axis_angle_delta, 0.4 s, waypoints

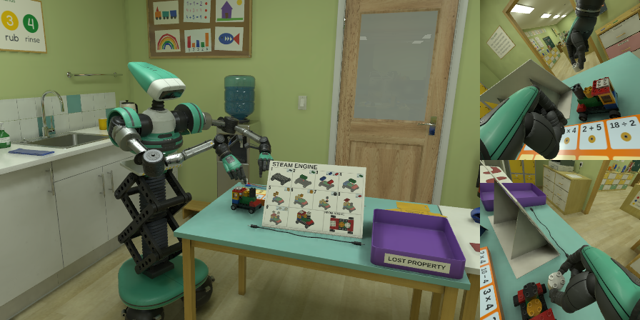R 543 115 163, 21 38 -90, 86 -51 -2, 14, tips 15 27 124, 15 67 125, 6 45 63, -10 43 56, -22 42 51. L 502 303 140, 20 -36 -91, -63 67 -40, 0, tips 21 -44 80, 17 -47 124, 6 -44 75, -10 -40 66, -22 -38 60. Base. Camera 1620 -1143 655, -64 73 -23, 75 66 1

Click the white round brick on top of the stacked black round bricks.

right position: 1.4 4.9 -1.4; rotation: 0.07 0.09 -0.99 1.9; gripper: 0.0; thumb: 0.2 2.4 -0.8; index: 0.4 -2.5 -0.9; middle: 0.0 0.0 0.0; ring: 0.0 -0.1 0.0; little: 0.1 0.0 0.0
left position: 0.0 0.0 0.0; thumb: 0.0 0.0 0.0; index: -0.1 -0.1 0.0; middle: 0.0 0.0 0.0; ring: 0.0 0.0 0.0; little: 0.0 0.0 0.0
base: 0.0 0.0 0.0
